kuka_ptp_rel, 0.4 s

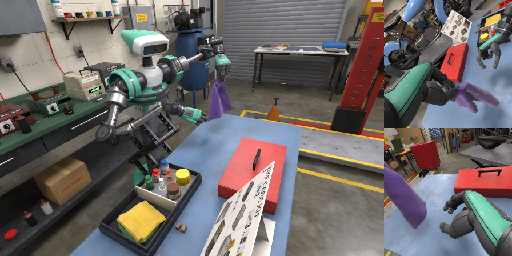R joints 34 49 -26 127 63 -58 61, 472 -61 163, -6 74 -67, 100 8 0, 28, tips 15 25 124, 24 68 125, 6 69 125, -10 40 66, -21 39 59. L joints 126 57 -91 108 105 -62 9, 499 112 334, 9 -9 -99, -70 71 -13, 1, tips 17 -34 125, 24 -50 126, 7 -49 126, -10 -43 56, -22 -42 51. Torso joints 227. Base. Camera 1011 -895 663, -51 70 -49, 83 56 -5

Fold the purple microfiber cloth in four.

R: GRIP(28.2)
L: PTP_REL {A1 0.00, A2 -0.01, A3 0.02, A4 0.03, A5 -0.03, A6 -0.01, A7 0.06}
L: GRIP(0.0)
